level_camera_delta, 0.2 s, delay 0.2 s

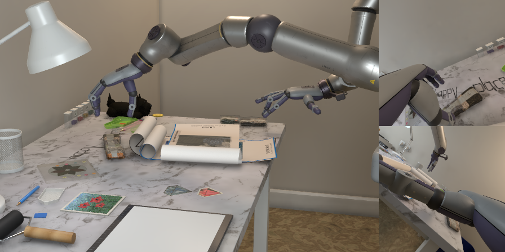R 297 512 1917, -45 90 2, -89 -45 7, 98, tips 134 1 35, 28 115 137, 6 116 138, -21 151 116. L -214 432 1741, -11 99 5, 99 10 7, 76, tips 17 -6 137, 27 -98 138, 5 -99 138, -16 -97 134. Camera 1284, 0 26 96, 100 0 0

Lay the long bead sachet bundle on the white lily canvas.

R500500500500500500499t500500500i500500500m500500500r500500500 L489520498499496500493t500497500i500504500m500505500r500503500
